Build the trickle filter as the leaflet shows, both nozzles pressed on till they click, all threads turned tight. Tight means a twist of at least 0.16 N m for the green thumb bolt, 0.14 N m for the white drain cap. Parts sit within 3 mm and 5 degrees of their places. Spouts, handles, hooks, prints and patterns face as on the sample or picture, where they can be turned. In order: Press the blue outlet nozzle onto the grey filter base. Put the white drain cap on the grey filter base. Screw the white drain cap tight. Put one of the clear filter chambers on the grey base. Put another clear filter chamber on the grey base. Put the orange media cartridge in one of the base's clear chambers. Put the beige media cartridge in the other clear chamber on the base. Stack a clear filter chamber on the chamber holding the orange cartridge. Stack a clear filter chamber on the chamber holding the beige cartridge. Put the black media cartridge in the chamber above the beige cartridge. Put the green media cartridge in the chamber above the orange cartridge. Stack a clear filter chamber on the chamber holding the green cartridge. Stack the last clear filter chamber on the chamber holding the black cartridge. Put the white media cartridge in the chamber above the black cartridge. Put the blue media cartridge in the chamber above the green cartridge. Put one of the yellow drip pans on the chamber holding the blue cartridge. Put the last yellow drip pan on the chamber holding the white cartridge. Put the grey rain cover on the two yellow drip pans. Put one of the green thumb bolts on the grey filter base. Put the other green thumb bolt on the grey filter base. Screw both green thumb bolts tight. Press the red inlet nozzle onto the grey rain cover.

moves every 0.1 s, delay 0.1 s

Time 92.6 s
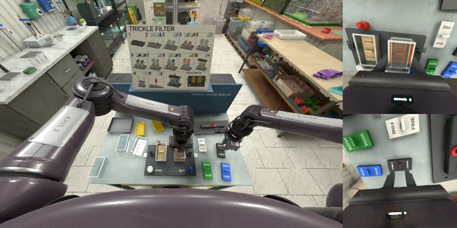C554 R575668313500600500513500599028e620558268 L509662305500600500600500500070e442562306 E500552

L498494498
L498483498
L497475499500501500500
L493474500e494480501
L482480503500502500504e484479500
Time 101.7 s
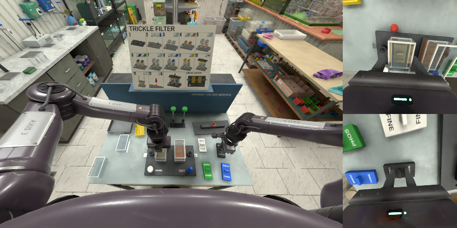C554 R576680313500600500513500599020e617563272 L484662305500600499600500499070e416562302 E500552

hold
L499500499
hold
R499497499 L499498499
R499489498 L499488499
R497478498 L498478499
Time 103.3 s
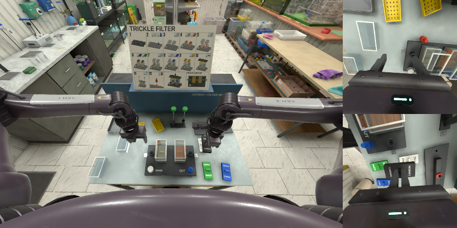C554 R541648310500600501508499600007e603552290 L447654315501600499600499500074e387552282 E500552

R450489496500498500500e456486530 L452515512501499500500e483504482
R450493496e456493526 L455516510
R449495495500498501500e450490523 L465515509
R450495495e450489518 L476514506
R451495495500499500500e451495515 L489512502
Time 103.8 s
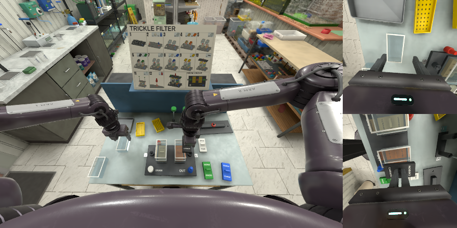C554 R513645307500600500504500600007e577546303 L424663321501600500600499501074e381555274 E500552

R452495495500498500500e449492510 L498509499
R455496495500498501500e451490505 L501503500
R461498495 L501501499
R470501497500499501500
R481507497
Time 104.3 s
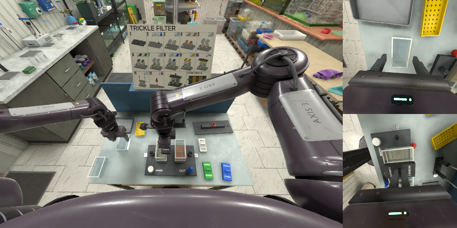C554 R488642305500600500502500600007e554544306 L422666322501600500600499501074e382556274 E500552

R492509499500499500500
R499508499
hold
R501500499
hold
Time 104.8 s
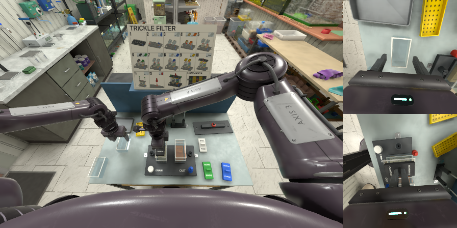C554 R484646305501600500501500600007e551546306 L422666322501600500600499501074e381556274 E500552

hold
hold
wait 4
R502499498 L503498498
R503499498
L502499499
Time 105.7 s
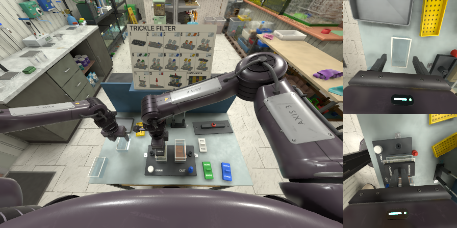C554 R484646305501600500501500600007e551546307 L423666321501600500600499501074e382555275 E500552

hold
hold
R501505500
R501510500501500501500
R501517499
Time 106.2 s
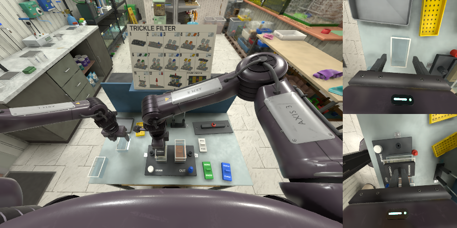C554 R485648305500600500501500600007e551547307 L423666322501600500600499501074e382556275 E500552

R501522499
R501522499
R501518498
R501512499
R501508499500500500515
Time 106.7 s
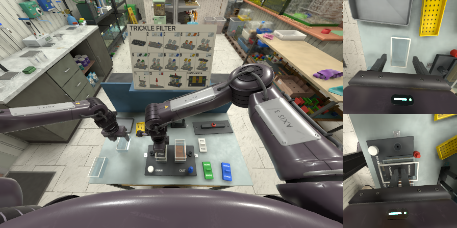C554 R484659305500600500501500600007e549554307 L423666321501600500600499501074e382556275 E500552

R501504499
hold
hold
R501503499500500501500
hold
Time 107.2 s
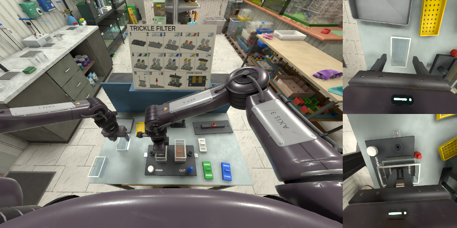C554 R484660305500600500501500600022e549555307 L423666322501600500600499501074e382556275 E500552

R502497498e499496499
R502488498
R502479498
R506476498
R513479495500500500506
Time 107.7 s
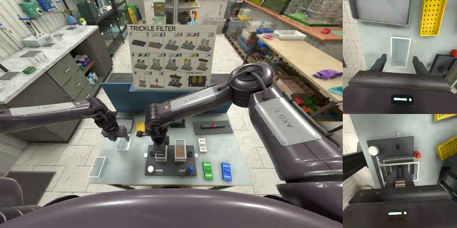C554 R485655305500600500501500600022e552550307 L423666322501600500600499501074e382556275 E500552

R526485491
R539492486e535491498
R547495484e540491495
R549496482e543492492
R549497483
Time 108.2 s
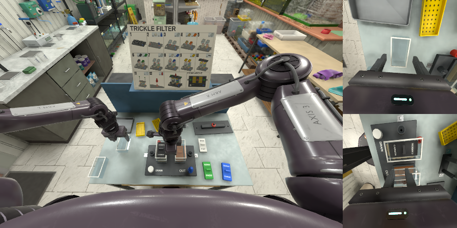C554 R503649299499600501501499600028e571545305 L423666321501600500600499501074e382556275 E500552

R549500483
R549505483500499500500
R549510483
R547515483
R545519483e542519473
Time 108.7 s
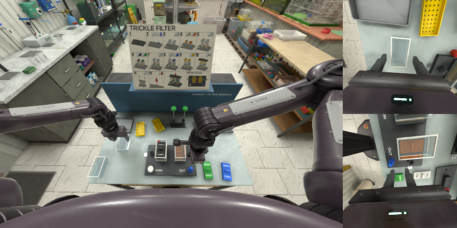C554 R530651291499600501500499600028e597546294 L423666322501600500600499501074e381556275 E500552

R541521485e544528468
R537523487e539528464
R528522490e527523469 Le501501504
R518519494500499499500e514516482
R509515497
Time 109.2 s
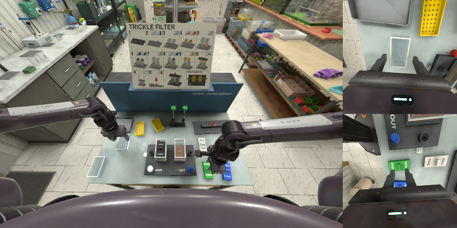C554 R549663284499600500500500600028e614559278 L422666322501600500600499501074e381555275 E500552

R502511499
R499504500
hold
hold
hold
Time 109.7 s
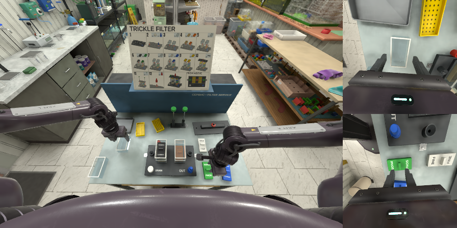C554 R550668284500600500499500600028e615561278 L422667322501600500600499501074e381556275 E500552

hold
hold
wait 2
R499500499
hold
hold
